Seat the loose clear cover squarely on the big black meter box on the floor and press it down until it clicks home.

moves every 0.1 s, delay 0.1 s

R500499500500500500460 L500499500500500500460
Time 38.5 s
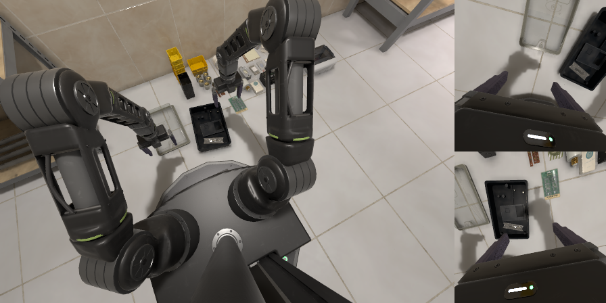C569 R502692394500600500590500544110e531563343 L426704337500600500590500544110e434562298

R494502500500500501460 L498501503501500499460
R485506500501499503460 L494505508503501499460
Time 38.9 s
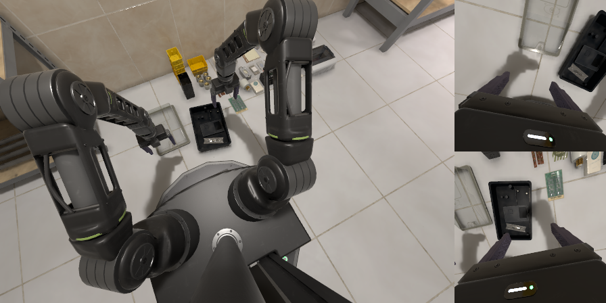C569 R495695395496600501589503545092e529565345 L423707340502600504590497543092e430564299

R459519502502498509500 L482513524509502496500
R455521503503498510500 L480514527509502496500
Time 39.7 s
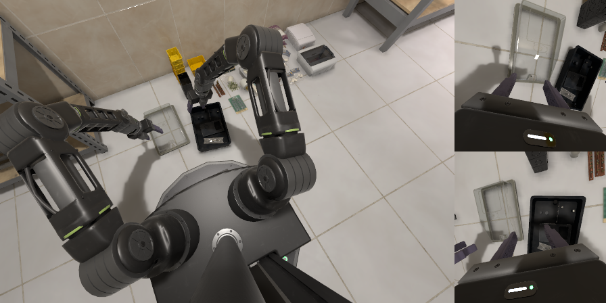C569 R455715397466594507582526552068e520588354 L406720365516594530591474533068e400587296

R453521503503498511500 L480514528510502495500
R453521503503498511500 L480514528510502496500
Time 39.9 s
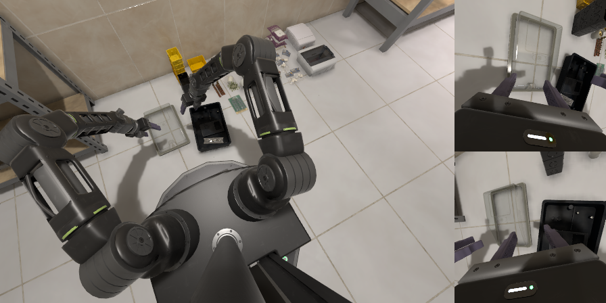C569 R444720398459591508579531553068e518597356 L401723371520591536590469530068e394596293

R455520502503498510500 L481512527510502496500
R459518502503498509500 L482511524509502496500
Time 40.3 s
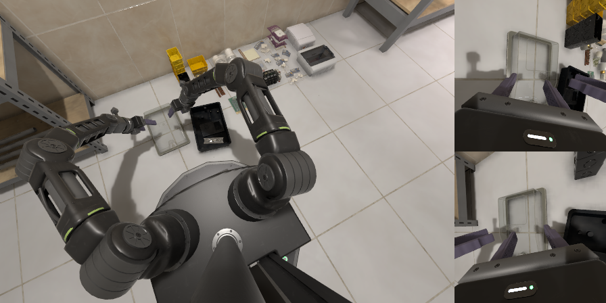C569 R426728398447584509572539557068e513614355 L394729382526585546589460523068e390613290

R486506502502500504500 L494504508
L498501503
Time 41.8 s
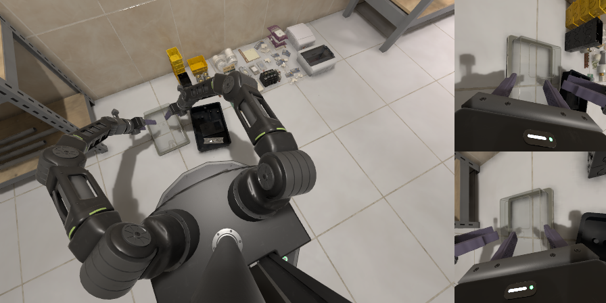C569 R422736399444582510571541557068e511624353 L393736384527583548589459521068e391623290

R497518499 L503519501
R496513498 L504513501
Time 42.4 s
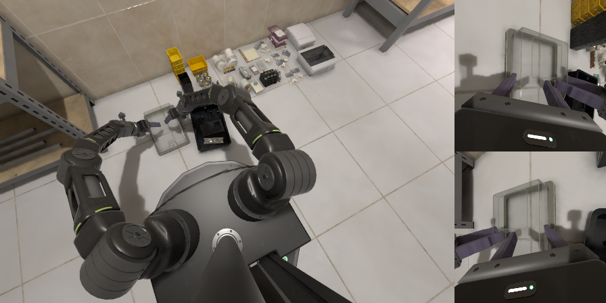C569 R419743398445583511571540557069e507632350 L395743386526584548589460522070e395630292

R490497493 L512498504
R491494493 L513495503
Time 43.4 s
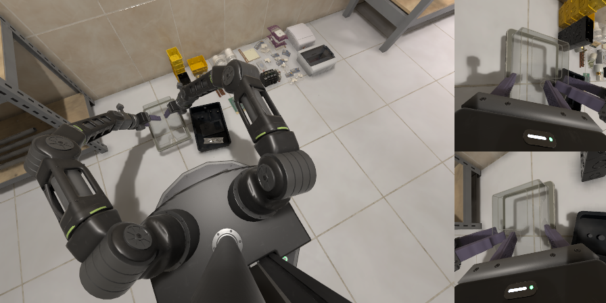C569 R428724397447584513574538555070e514607355 L404725387525584547590461521071e393608294

R533487493498502503500 L553487505501506496500
R536493493498502503500 L556493505501506496500
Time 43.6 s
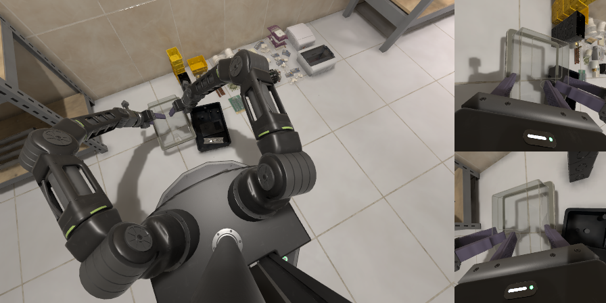C569 R437722397447583515576539553070e521602357 L413722387527584547590461518071e395605296

R537496493499502503500 L558496505501506497500
R538497494499502503500 L558497505501506497500
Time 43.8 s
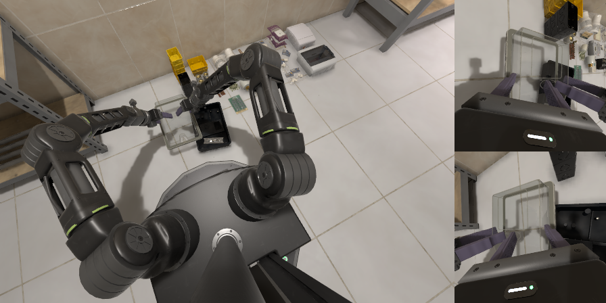C569 R447722397447583517577539551070e529599358 L423722388528584546591461515071e399603298

R537497494498502502500 L558498505501506497500
R537497494498502502500 L558498504501506497500
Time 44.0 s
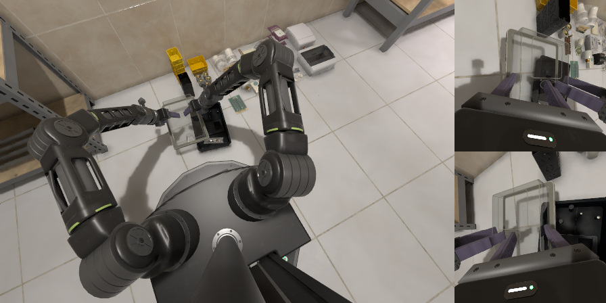C569 R457722397448583518579538548070e537597358 L433722389530584545591461512071e403602302

R537498494499502503500 L558497504501506497500
R536498494499502503500 L557498503501506497500
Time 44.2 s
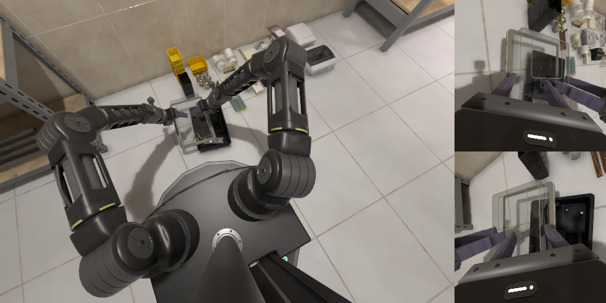C569 R468722397449583520580538546070e545596357 L443722389531584544592461510071e408601305

R532499494498502503500 L553499503501506497500
R527501494498501503500 L549500503501505496500
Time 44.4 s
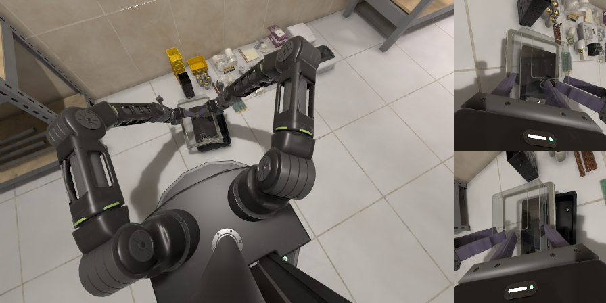C569 R477722397449583521582539543070e553596355 L452722390532584543592461507071e413601307

R519501495499500503500 L541501502501504497500
R511501495499500503500 L533501502501503497500
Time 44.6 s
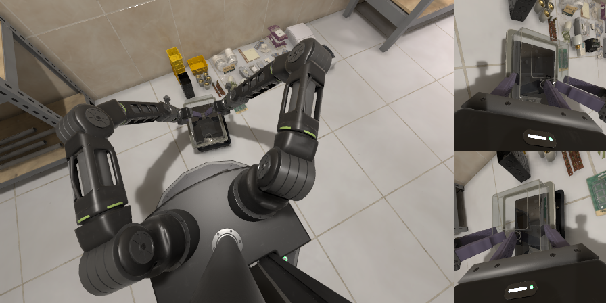C569 R484723397450583522582539542071e558596354 L459723390533584542592461505071e417601309

R500499495 L522500501501503497500
hold
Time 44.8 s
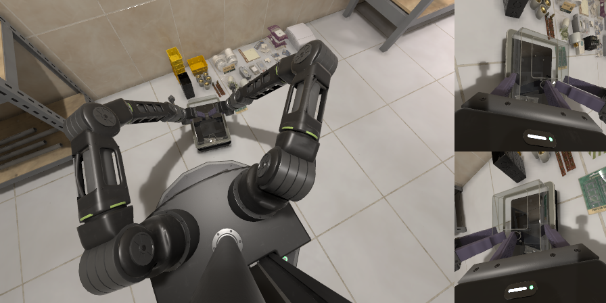C569 R487723397450583523583539541071e561597353 L461723390533584542592461504071e419602310

L512497500
R490498495
R490499494 L512498500
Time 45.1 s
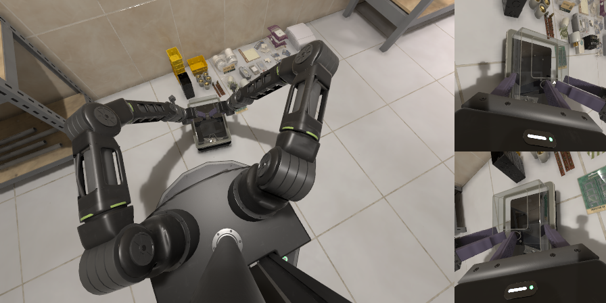C569 R487723397450583523583539541070e561597353 L461723390534584542592461504071e419602310

R489503494499498502500 L511504499501502496500
R488507493500498501500 L510509498501502495500
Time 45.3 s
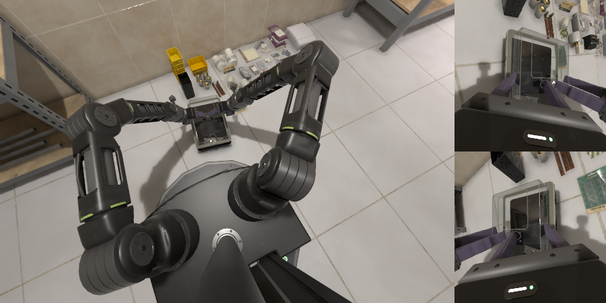C569 R487724396450584523583538541070e560597354 L461724390534584542592461504071e419603310

R487510494499498501500 L509511499501501494500
R488510495499498501500 L510510500
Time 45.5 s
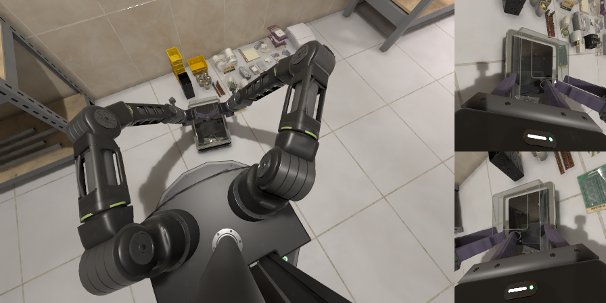C569 R486727396451584523583537541070e558598355 L461727390536583542591459504071e417607309

R489507495 L511508500
R489504495 L511504500
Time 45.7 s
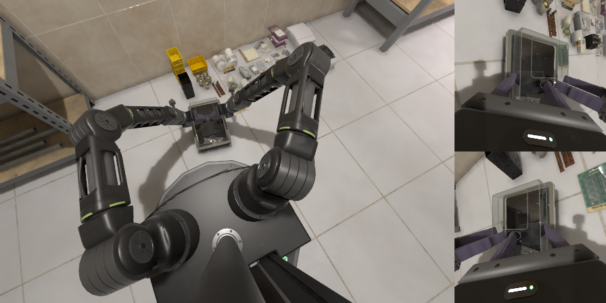C569 R486729396452585523584536541071e556599355 L461730390536583542591459504071e417609309

R490502494 L512501500
R491500494 L513499499
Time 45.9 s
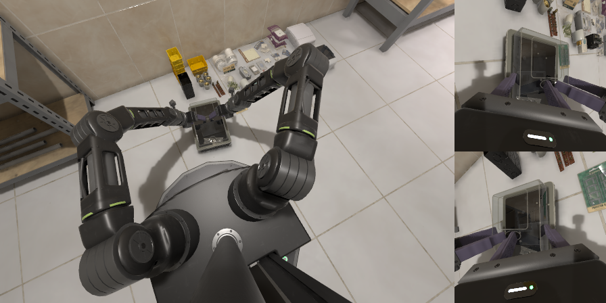C569 R486730396452585523584536541070e556600355 L461731390536583542591459504071e417610309

R493498492 L515498498500502496500
R494498491 L516498497
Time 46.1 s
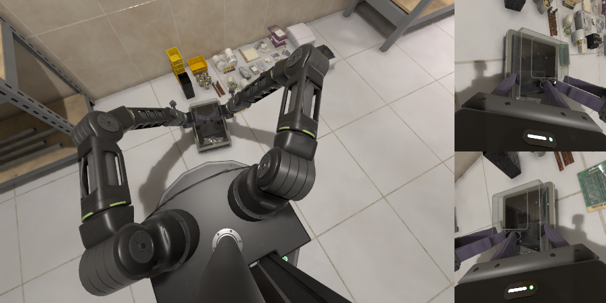C569 R487730396452585523584536541071e557600355 L462731389536583542591458504071e417610309

R493499492499498504500 L515498498501502497500
R492500494 L514499498501502498500
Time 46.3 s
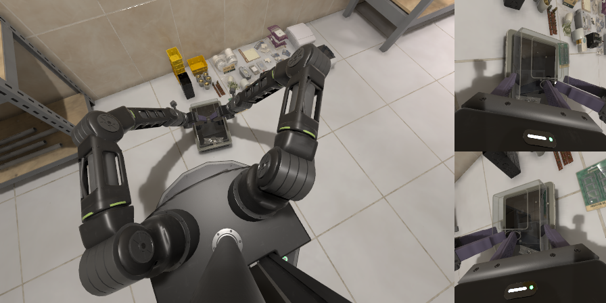C569 R488730395452585523584537541070e559601355 L462731389536583542591459504071e417610309

R491502494499498505500 L514500499501502499500
R491503495500498506500 L513501500501501500500
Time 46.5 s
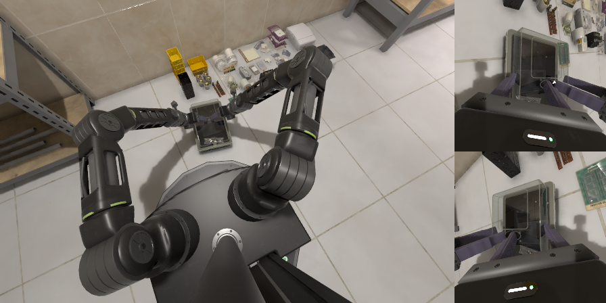C569 R488731395451584523583538541071e560603354 L463731389535584542592460503071e418609310

R490502495 L512501500
R489501495 L511501500
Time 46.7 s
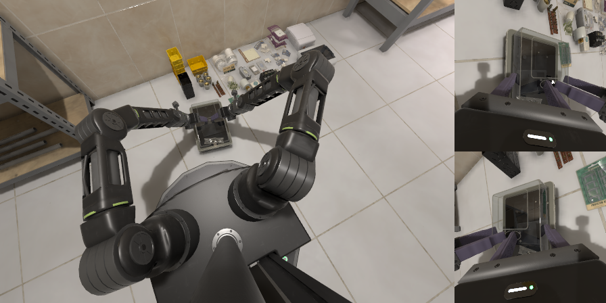C569 R488732395449583523582539541070e562605354 L463732389533584543592462504071e420609311

L511500500501502497500
hold
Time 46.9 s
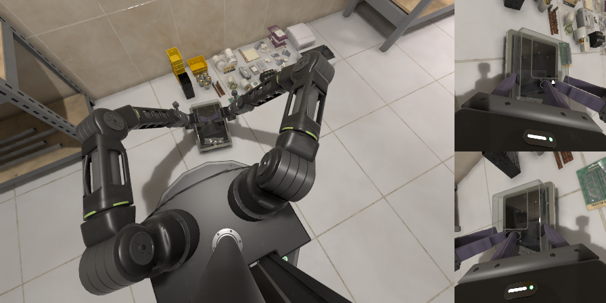C569 R488732395450583524583538541070e562605354 L463732389533584543592462504070e420609311

hold
R489502494 L512502500
R489504494 L512504500
R489506494 L512506500
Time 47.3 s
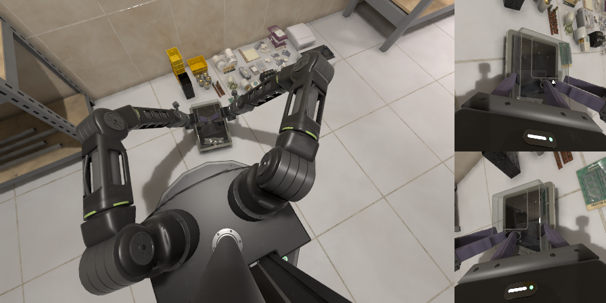C569 R488732396450583524583538542070e562605354 L463732389533584543593462504070e420609311

R489508494 L512508499
R489507494
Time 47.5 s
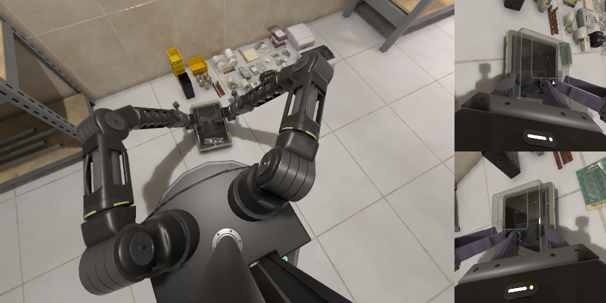C569 R488733396450583524583538542070e562606354 L463733389532584543593463504070e421610311

R489506494 L512507500
hold
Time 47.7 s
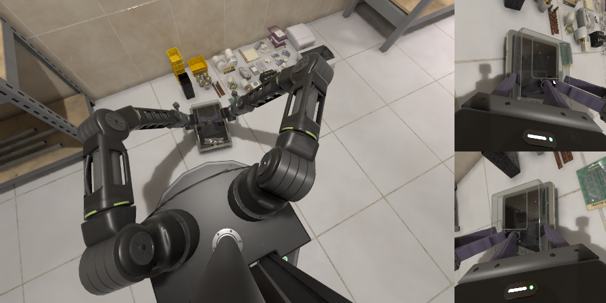C569 R488733396449583524582538542070e562606354 L463733390532584544593463503070e420610311

hold
R494501496498498503540 L507501498500502496540
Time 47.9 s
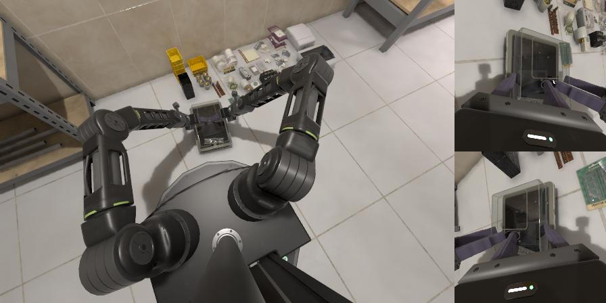C569 R488733396449583524582538542070e563606354 L463733390533584544593462503070e420610311

R500495497 L501495497
R505489499 L495489495500501497500
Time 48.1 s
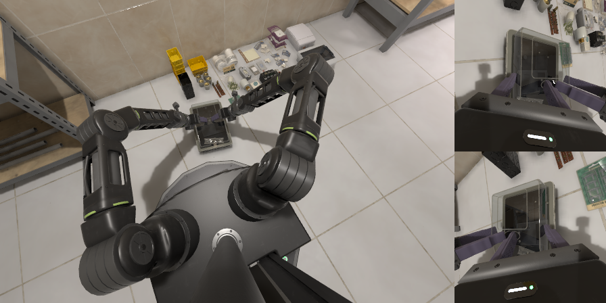C569 R489733395448583523582539542069e565607353 L463733389534583543592461503069e418610310

R510482502 L490482496
R511474502500500501500 L489474497
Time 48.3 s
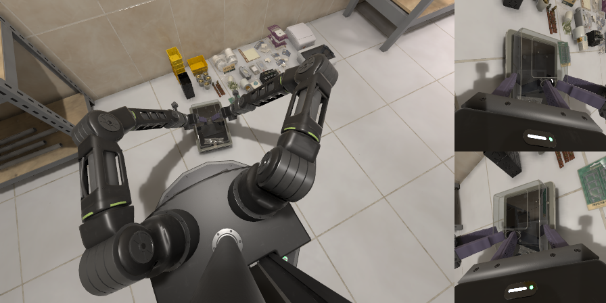C569 R490730395447582522581541543071e568604351 L461730388535583543592460502075e415607308

R509466501 L492465498
R508459502 L492459498
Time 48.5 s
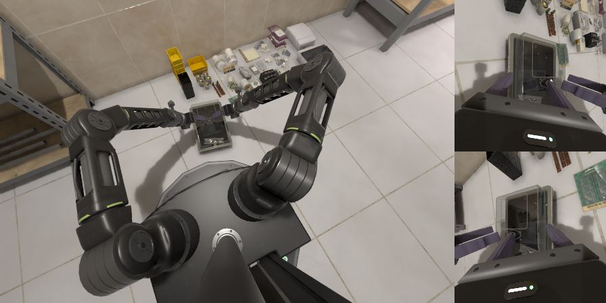C569 R493724395447582522581541542089e570598349 L459723387536583543591460502093e413600307

R508457502 L492458497
R507464501 L493465498
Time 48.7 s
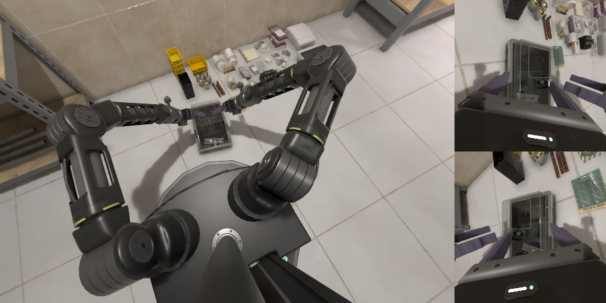C569 R494714396447582522581541542107e572591347 L457714387536583543591459502110e411592305

R505475500 L495475498
R502487500 L497487499
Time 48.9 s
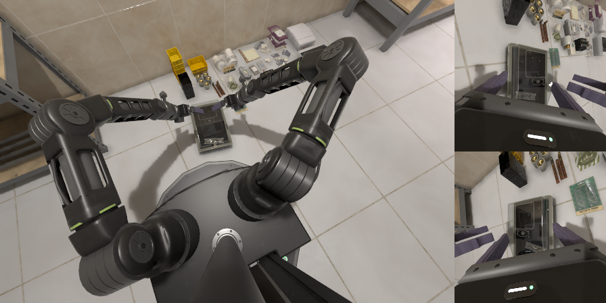C569 R496707396447582522581541542110e573586345 L456707386536583543591459502110e411587303

hold
hold
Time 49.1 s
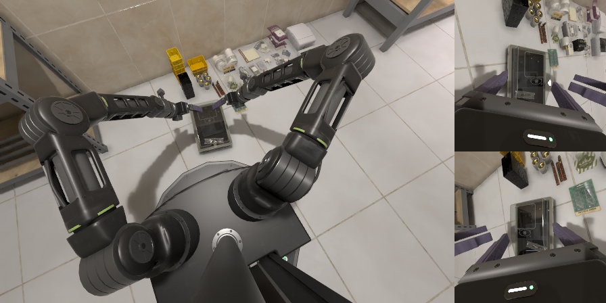C569 R496705396447582522581541542110e574585344 L455705386536583543591459502110e411587303

hold
L500499499
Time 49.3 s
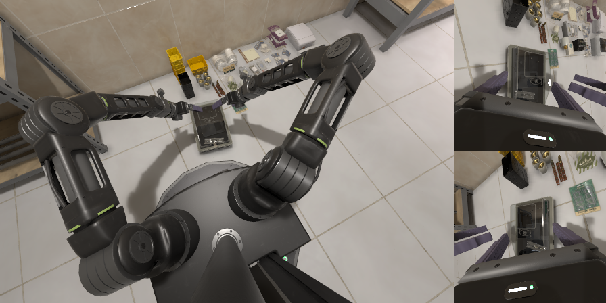C569 R496705396447582522581541542110e574586344 L455705386536583543591459502110e411587303

hold
hold
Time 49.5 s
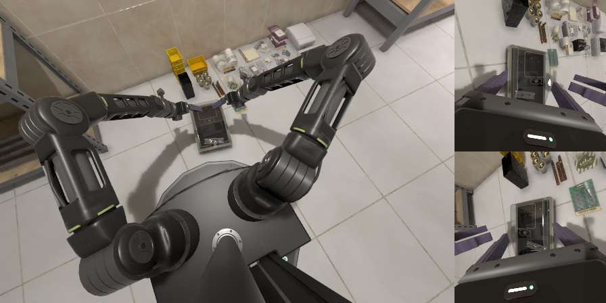C569 R496705396447582522581541542110e574586344 L455705386536583543591459502110e411587303

hold
hold
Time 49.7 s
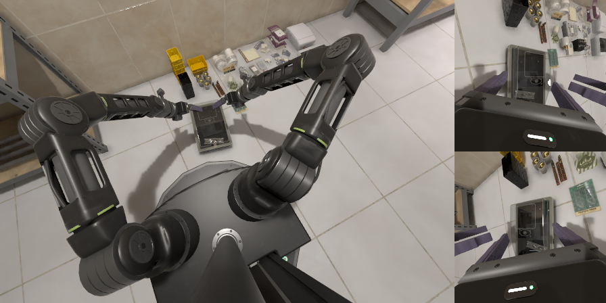C569 R496705396447582522581541542110e574586344 L455705386536583543591459502110e411587303

R500499500
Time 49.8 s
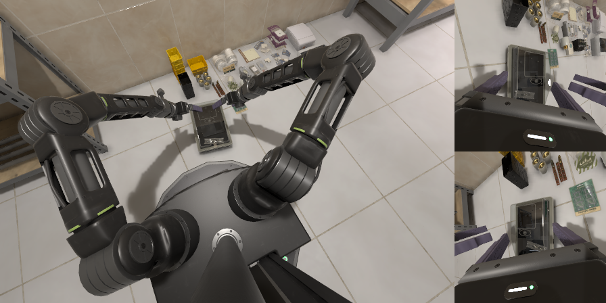C569 R496705396447582522581541542110e574586344 L455705386536583543591459502110e411587303

done
